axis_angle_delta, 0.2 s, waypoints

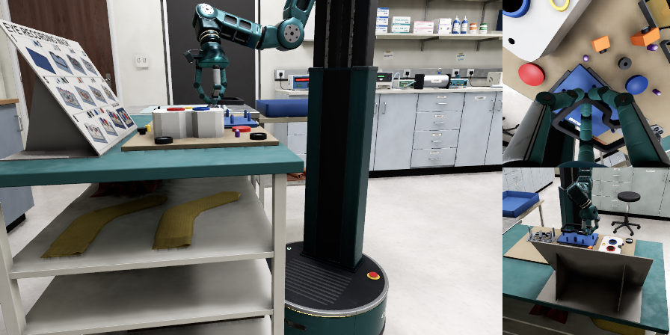R 402 -192 955, -2 -4 -100, -51 -86 5, 10, tips 0 -13 151, 11 6 151, -12 7 152. Base. Camera 1155 508 1014, -78 -58 -26, -59 80 -1

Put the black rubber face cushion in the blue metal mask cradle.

position: -0.6 1.0 -0.9; rotation: 0.74 0.61 -0.28 2.8; gripper: 0.0; thumb: -0.1 1.2 -0.6; index: -1.9 -0.7 -1.1; middle: 2.0 -1.3 -1.3
base: 0.0 0.0 0.0
